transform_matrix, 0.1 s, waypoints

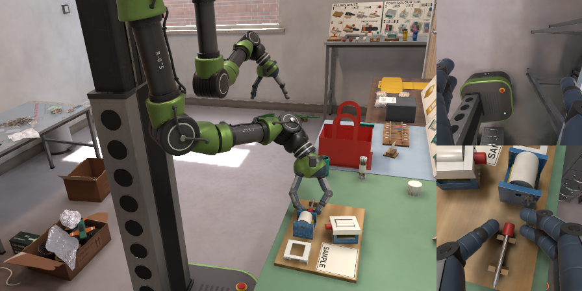R 425 -107 36, 5 -66 -75, -98 -19 10, 25, tips 0 -21 145, 12 21 146, -12 20 146. L 224 548 140, 4 10 -99, 99 -17 3, 126, tips 0 75 145, 12 -74 147, -12 -74 147. Base. Camera 457 -997 648, -27 87 -42, 96 26 -8
right matrix: 0.204 -0.978 0.053 0.425 -0.730 -0.188 -0.657 -0.107 0.652 0.095 -0.752 0.036; gripper: 0.025; thumb: 0.000 -0.021 0.145; index: 0.012 0.021 0.146; middle: -0.012 0.020 0.146
left matrix: 0.165 0.985 0.043 0.224 0.981 -0.169 0.100 0.548 0.106 0.026 -0.994 0.140; gripper: 0.126; thumb: 0.000 0.075 0.145; index: 0.012 -0.074 0.147; middle: -0.012 -0.074 0.147
base: 0.000 0.000 0.000

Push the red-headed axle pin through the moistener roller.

right matrix: 0.198 -0.979 0.049 0.425 -0.729 -0.181 -0.660 -0.108 0.655 0.095 -0.750 0.034; gripper: 0.021; thumb: 0.000 -0.020 0.145; index: 0.012 0.020 0.146; middle: -0.012 0.019 0.146
left matrix: 0.165 0.985 0.044 0.224 0.980 -0.169 0.101 0.549 0.107 0.026 -0.994 0.139
